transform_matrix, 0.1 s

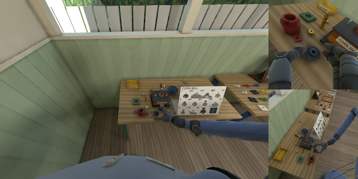R 587 -167 803, 59 52 -62, 75 -63 19, 56, tips 0 -34 178, 15 44 178, -15 44 184. Base. Camera 134 1 1615, 67 8 -74, 11 -99 -1
matrix: 0.295 0.753 0.589 0.587 0.578 -0.631 0.517 -0.167 0.761 0.188 -0.621 0.803; gripper: 0.056; thumb: 0.000 -0.034 0.178; index: 0.015 0.044 0.178; middle: -0.015 0.044 0.184
base: 0.000 0.000 0.000

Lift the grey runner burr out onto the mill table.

matrix: 0.295 0.754 0.587 0.589 0.578 -0.630 0.519 -0.166 0.761 0.186 -0.621 0.843; gripper: 0.074; thumb: 0.000 -0.045 0.177; index: 0.015 0.055 0.178; middle: -0.015 0.050 0.179
